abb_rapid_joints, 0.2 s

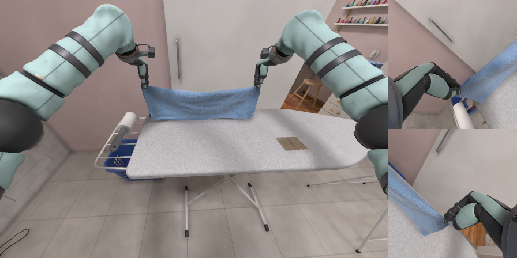R joints 106 56 -49 53 99 -99 49, 733 -292 1057, 0 0 -100, 100 0 0, 0, tips 12 30 104, 18 38 104, 3 37 105. L joints 110 40 -50 54 93 -104 66, 732 146 1058, 0 0 -100, -100 0 0, 0, tips 13 -31 105, 18 -40 105, 6 -40 105. Torso joints 134. Camera 237 -6 1248, 76 -6 -64, -6 -100 2
T_ROB_R: MoveAbsJ [105.6,55.5,-49.4,53.5,98.7,-98.6,48.9], vmax, fine, tool0;
T_ROB_R: g_MoveTo 0.0;
T_ROB_R: Set_thumb [11.9,30.0,103.8];
T_ROB_R: Set_index [18.2,37.8,104.0];
T_ROB_R: Set_middle [2.8,37.3,105.1];
T_ROB_L: MoveAbsJ [110.1,40.4,-49.8,53.8,92.7,-104.0,65.8], vmax, fine, tool0;
T_ROB_L: g_MoveTo 0.0;
T_ROB_L: Set_thumb [12.7,-30.9,104.6];
T_ROB_L: Set_index [17.8,-40.3,104.9];
T_ROB_L: Set_middle [5.9,-40.1,105.0];
Set_torso [133.7];

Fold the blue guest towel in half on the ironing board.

T_ROB_R: MoveAbsJ [105.7,55.1,-49.4,52.9,97.9,-97.9,48.3], vmax, fine, tool0;
T_ROB_R: Set_thumb [16.0,55.3,92.6];
T_ROB_R: Set_index [14.4,21.4,95.1];
T_ROB_R: Set_middle [4.8,29.0,100.4];
T_ROB_L: MoveAbsJ [110.2,40.0,-49.8,52.9,91.8,-103.1,65.0], vmax, fine, tool0;
T_ROB_L: Set_thumb [15.6,-58.2,91.7];
T_ROB_L: Set_index [15.4,-22.9,95.8];
T_ROB_L: Set_middle [4.5,-32.9,100.6];
